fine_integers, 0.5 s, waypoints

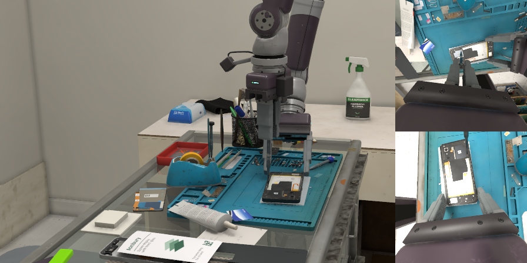R 401 75 27, -8 60 -80, 99 13 0, 74. L 415 182 137, 1 0 -100, -31 -95 -1, 14. Base. Camera 121 1414 486, 33 -91 -26, -94 -33 -3
40127,7529,2661,-17111,-19581,-5743,7444,41485,18171,13697,-30966,4988,-132,1374,0,0,0

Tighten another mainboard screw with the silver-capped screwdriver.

40120,7534,2663,-17114,-19580,-5762,6800,41530,18182,13309,-30966,4994,-129,0,-4,7,0
